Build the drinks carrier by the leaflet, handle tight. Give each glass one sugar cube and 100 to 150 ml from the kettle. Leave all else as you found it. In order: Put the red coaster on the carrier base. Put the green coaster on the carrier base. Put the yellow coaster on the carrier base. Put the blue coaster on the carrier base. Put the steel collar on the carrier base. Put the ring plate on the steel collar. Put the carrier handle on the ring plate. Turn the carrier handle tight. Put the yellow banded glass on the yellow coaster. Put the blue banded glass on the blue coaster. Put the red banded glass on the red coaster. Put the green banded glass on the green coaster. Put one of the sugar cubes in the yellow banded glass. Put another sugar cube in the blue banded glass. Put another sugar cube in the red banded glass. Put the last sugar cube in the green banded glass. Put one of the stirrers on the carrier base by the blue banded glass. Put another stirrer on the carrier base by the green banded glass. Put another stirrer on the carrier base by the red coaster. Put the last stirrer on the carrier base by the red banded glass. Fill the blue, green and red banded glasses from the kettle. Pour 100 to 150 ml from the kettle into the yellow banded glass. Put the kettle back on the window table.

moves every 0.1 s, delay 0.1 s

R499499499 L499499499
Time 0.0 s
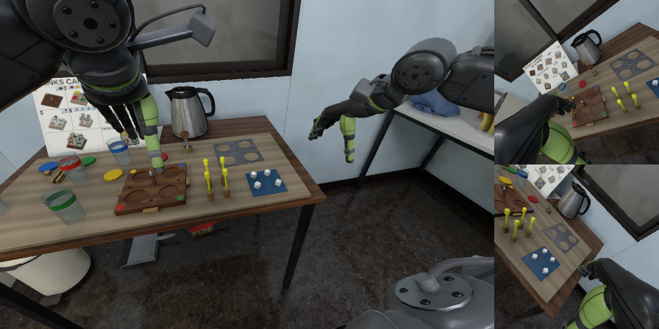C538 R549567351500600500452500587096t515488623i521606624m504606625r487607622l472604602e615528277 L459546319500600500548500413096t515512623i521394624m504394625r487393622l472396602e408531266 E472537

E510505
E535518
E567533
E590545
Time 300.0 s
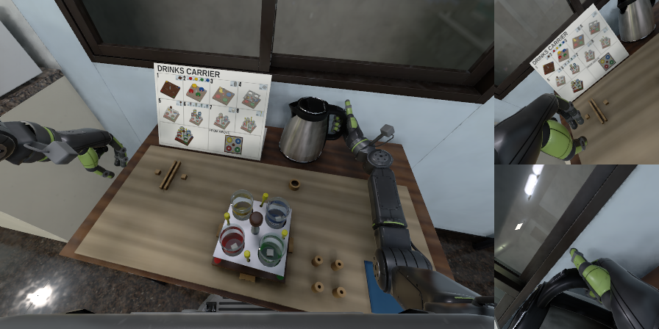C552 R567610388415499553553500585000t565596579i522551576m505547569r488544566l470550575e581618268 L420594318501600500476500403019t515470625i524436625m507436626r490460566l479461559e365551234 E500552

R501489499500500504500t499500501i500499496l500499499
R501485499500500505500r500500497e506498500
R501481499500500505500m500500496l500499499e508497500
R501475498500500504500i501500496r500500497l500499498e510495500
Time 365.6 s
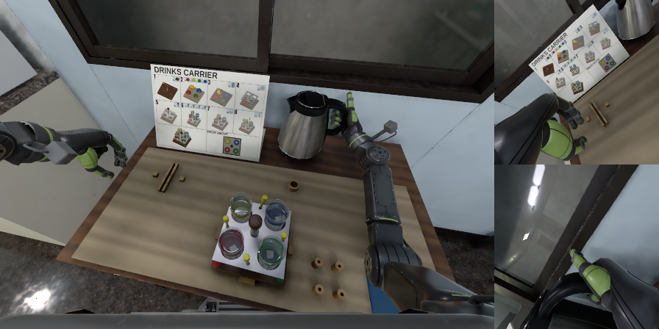C552 R565602389415485551552502586000t565596579i522544573m505541564r488540558l470549561e577618270 L420593317501600500476500403019t515470625i524436625m507436626r490460566l479461559e365551234 E500552

R501499499
R501501500
R500504500500500502500
R500505500
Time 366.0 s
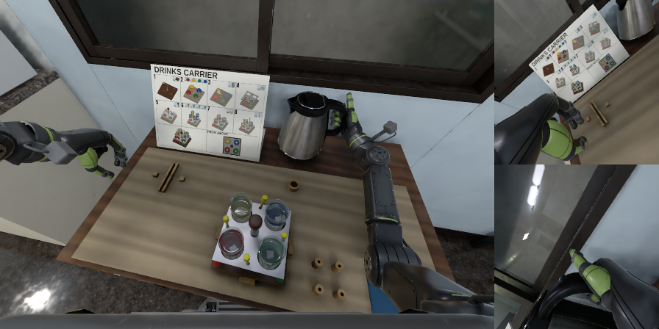C552 R565603389415486551552502586000t565596579i522544573m505541564r488540558l470549561e577618270 L420593317501600500476500403019t515470625i524436625m507436626r490460566l479461559e365551234 E500552

R500506499
R500505499499500502500
R500505499
R500504499
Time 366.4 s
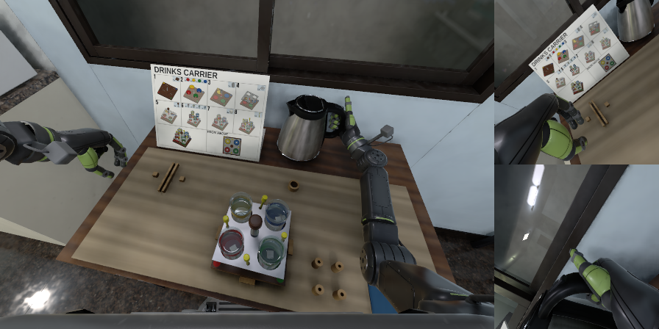C552 R565606389416485551552503586000t565596579i522544573m505541564r488540558l470549561e575619270 L420593317501600500476500403019t515470625i524436625m507436626r490460566l479461559e365551234 E500552

R501502499
R500500499
hold
hold
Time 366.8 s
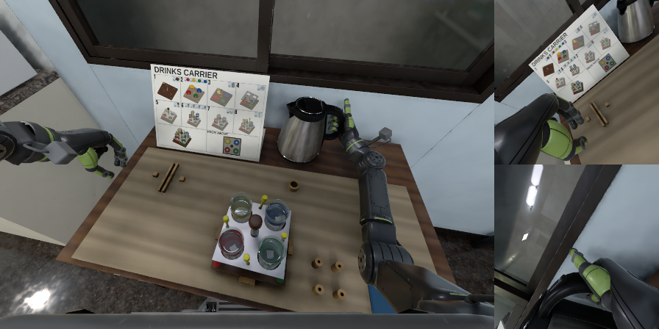C552 R565608390416485552552503585000t565596579i522544573m505541564r488540558l470549561e574619271 L420593317501600500476500403019t515470625i524436625m507436626r490460566l479461559e365551234 E500552

R500501499501500500500i500501498m500501500r500501501l500500501
Ri500508514m500507522r500505522l500502513
Ri501523527m500527539r499524539l499514526
Ri502531528m500536541r499533540l498516523
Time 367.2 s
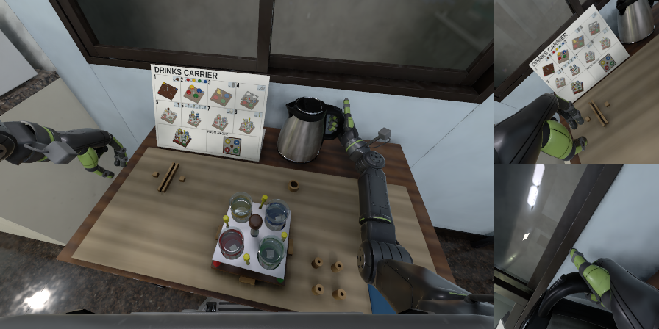C552 R565608390416485551552502586000t565596580i521546576m505542569r488540564l471548565e574619271 L420593318501600500476500403019t515470625i524436625m507436626r490460566l479461559e365551234 E500552

R500500499i502524516
Ri500513506m500516508l499508504
Ri500508502m500511503r500510503l499506503
hold
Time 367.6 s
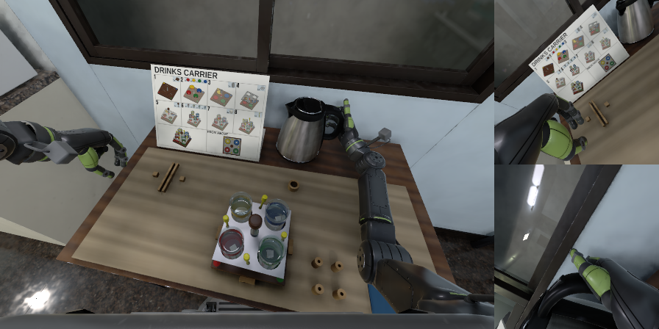C552 R565608390416485551552502586000t564596580i524575604m505577609r487572604l469564588e574619272 L420593318501600500476500403019t515470625i524436625m507436626r490460566l479461559e365551235 E500552

R502500499t500499500i500503500
R507501498m500501500
R515501498
R523501498
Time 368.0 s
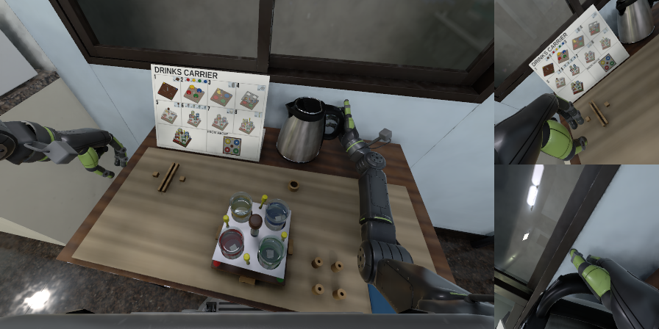C552 R566609390416485551552502586000t564595580i523580605m505584611r487579605l468569591e574619271 L420594318501600500476500403019t515470625i524436625m507436626r490460566l479461559e365551235 E500552

R527501497
R528500497t500501500
R524494498 L501499499
R517483498
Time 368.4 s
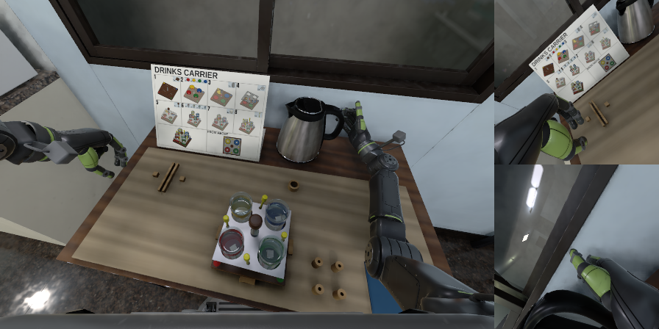C552 R577610389416484551552502586000t564595580i523580605m505584611r487579605l468569591e578616273 L420593318501600500476500403019t515470625i524436625m507436626r490460566l479461559e365551235 E500552

R510471498
R505462499
R501457500
R501455499e521490498
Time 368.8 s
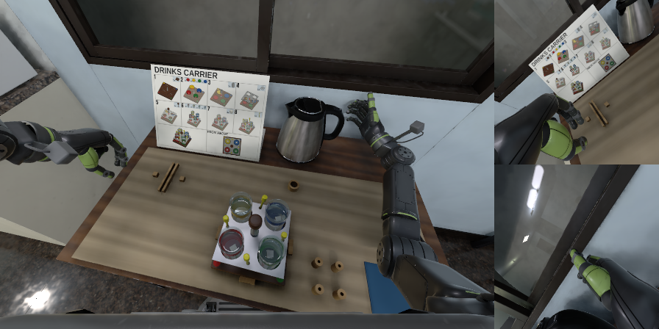C552 R582599389416485551552502586000t564596580i523580605m505584611r487579605l468569591e584614273 L420594318501600500476500403019t515470625i524436625m507436626r490460566l479461559e365551235 E500552

R501454499
R501453499
R500459499
R500471499
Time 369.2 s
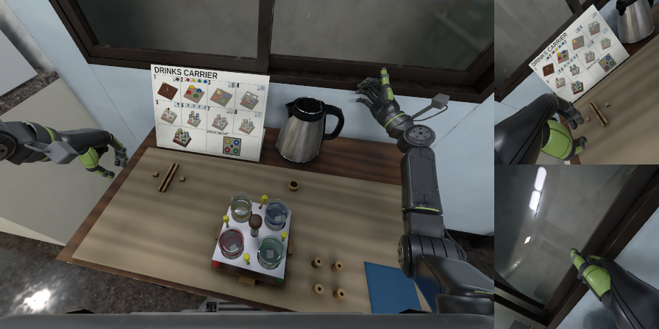C552 R582579389416485551552502586000t564596580i523580605m505584611r487579605l468569591e593609273 L420594318501600500476500403019t515470625i524436625m507436626r490460566l479461559e365551235 E500552

R500483499
R501492499
hold
hold
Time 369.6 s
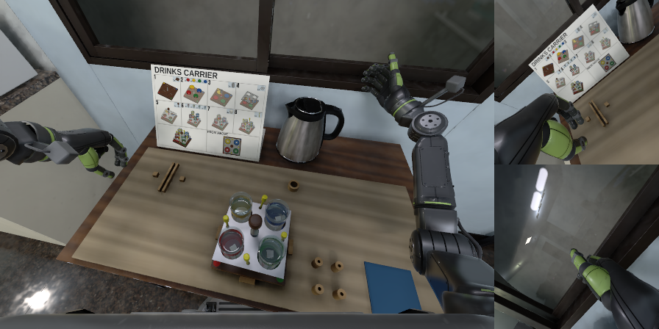C552 R582571389416485551552502586000t564596580i523580605m505584611r487579605l468569591e596606274 L420594318501600500476500403019t515470625i524436625m507436626r490460566l479461559e365551235 E500552

hold
hold
hold
hold
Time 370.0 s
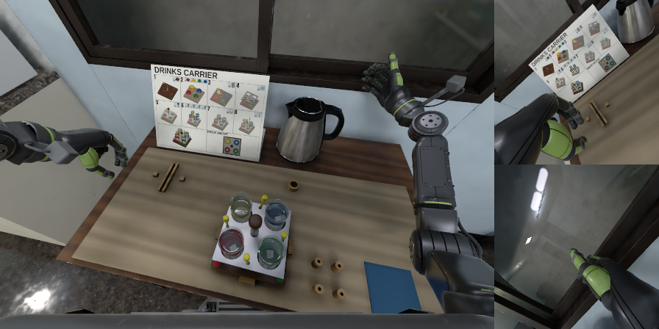C552 R582571389416484551552502586000t564596580i523580605m505584611r487579605l468569591e596606274 L420594318501600500476500403019t515470625i524436625m507436626r490460566l479461559e365551235 E500552

hold
hold
hold
hold
